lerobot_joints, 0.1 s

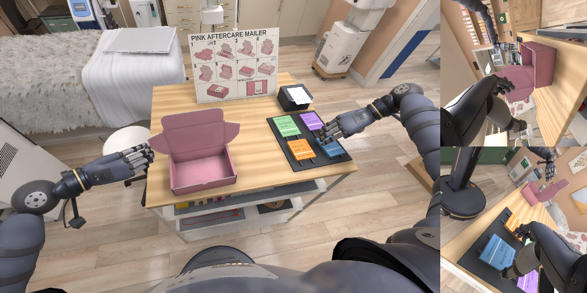R joints 33 60 -21 60 100 -98 -116, 475 -505 952, 18 4 -98, -15 99 2, 87, tips 15 -5 124, 21 98 125, 4 98 126, -13 99 122, -28 98 106. L joints -15 37 9 130 86 -52 -108, 443 201 1029, 85 -22 -48, 18 97 -14, 78, tips 15 0 124, 21 -93 125, 4 -93 125, -13 -94 121, -28 -94 107. Torso joints 780. Base. Head -8 54. Camera 122 -11 1481, 58 -8 -81, -14 -99 0
{"right_j1.pos": 33.4, "right_j2.pos": 60.5, "right_j3.pos": -20.6, "right_j4.pos": 59.8, "right_j5.pos": 99.6, "right_j6.pos": -98.2, "right_j7.pos": -115.8, "right_grip.pos": 91, "right_thumb_x.pos": 15.0, "right_thumb_y.pos": -4.6, "right_thumb_z.pos": 124.3, "right_index_x.pos": 20.8, "right_index_y.pos": 97.8, "right_index_z.pos": 125.5, "right_middle_x.pos": 3.5, "right_middle_y.pos": 98.0, "right_middle_z.pos": 125.5, "right_ring_x.pos": -12.7, "right_ring_y.pos": 98.5, "right_ring_z.pos": 121.6, "right_little_x.pos": -28.1, "right_little_y.pos": 98.1, "right_little_z.pos": 105.7, "left_j1.pos": -15.2, "left_j2.pos": 37.0, "left_j3.pos": 9.0, "left_j4.pos": 129.8, "left_j5.pos": 85.7, "left_j6.pos": -51.7, "left_j7.pos": -108.0, "left_grip.pos": 81, "left_thumb_x.pos": 14.7, "left_thumb_y.pos": -0.3, "left_thumb_z.pos": 124.3, "left_index_x.pos": 21.4, "left_index_y.pos": -93.0, "left_index_z.pos": 124.9, "left_middle_x.pos": 4.3, "left_middle_y.pos": -93.4, "left_middle_z.pos": 125.5, "left_ring_x.pos": -12.7, "left_ring_y.pos": -94.2, "left_ring_z.pos": 121.2, "left_little_x.pos": -27.7, "left_little_y.pos": -94.4, "left_little_z.pos": 107.1, "t1.pos": 779.6, "forward.pos": 0.0, "left.pos": 0.0, "turn_left.pos": 0.0, "pan.pos": -8.1, "tilt.pos": 54.1}

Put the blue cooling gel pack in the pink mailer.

{"right_j1.pos": 34.4, "right_j2.pos": 59.9, "right_j3.pos": -21.5, "right_j4.pos": 57.8, "right_j5.pos": 98.0, "right_j6.pos": -98.3, "right_j7.pos": -117.1, "right_grip.pos": 91, "right_thumb_x.pos": 15.1, "right_thumb_y.pos": -4.5, "right_thumb_z.pos": 124.3, "right_index_x.pos": 20.8, "right_index_y.pos": 97.7, "right_index_z.pos": 125.5, "right_middle_x.pos": 3.6, "right_middle_y.pos": 98.2, "right_middle_z.pos": 125.5, "right_ring_x.pos": -12.6, "right_ring_y.pos": 98.0, "right_ring_z.pos": 121.1, "right_little_x.pos": -28.2, "right_little_y.pos": 98.4, "right_little_z.pos": 105.8, "left_j1.pos": -16.0, "left_j2.pos": 36.4, "left_j3.pos": 9.5, "left_j4.pos": 129.0, "left_j5.pos": 87.8, "left_j6.pos": -51.0, "left_j7.pos": -112.2, "left_grip.pos": 81, "left_thumb_x.pos": 14.8, "left_thumb_y.pos": -0.4, "left_thumb_z.pos": 124.4, "left_index_x.pos": 21.4, "left_index_y.pos": -93.0, "left_index_z.pos": 124.8, "left_middle_x.pos": 4.3, "left_middle_y.pos": -93.2, "left_middle_z.pos": 125.5, "left_ring_x.pos": -12.6, "left_ring_y.pos": -93.7, "left_ring_z.pos": 121.6, "left_little_x.pos": -28.4, "left_little_y.pos": -94.1, "left_little_z.pos": 107.5, "t1.pos": 779.7, "forward.pos": 0.0, "left.pos": 0.0, "turn_left.pos": 0.0, "pan.pos": -8.1, "tilt.pos": 54.1}
